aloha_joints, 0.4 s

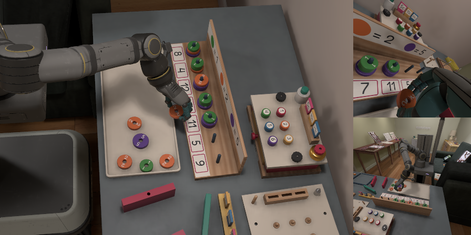R joints -116 -58 -108 109 77 -64 -83, 526 -122 83, -1 0 -100, 69 -72 -1, 34, tips 13 16 104, 18 63 105, 3 63 105. Torso joints 496. Base. Camera 385 -813 1226, 10 50 -86, 99 -10 6
[-2.021, -1.013, -1.883, 1.902, 1.341, -1.125, -1.443, 0.42, 0.013, 0.016, 0.104, 0.018, 0.063, 0.105, 0.003, 0.063, 0.105, 0.496, 0.000, 0.000, 0.000]

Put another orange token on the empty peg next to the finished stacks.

[-2.210, -1.192, -1.971, 1.392, 1.371, -1.063, -1.765, 0.24, 0.014, 0.026, 0.103, 0.017, 0.055, 0.104, 0.004, 0.060, 0.105, 0.496, 0.000, 0.000, 0.000]
